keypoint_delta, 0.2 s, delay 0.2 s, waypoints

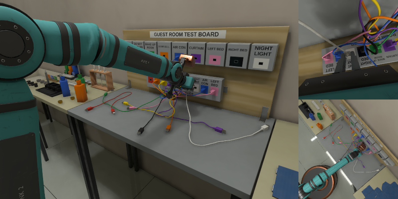R 187 323 873, 52 59 62, -77 0 64, 16. Camera 446, -2 39 92, 100 5 0

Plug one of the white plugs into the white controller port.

R512510520486499512510499491
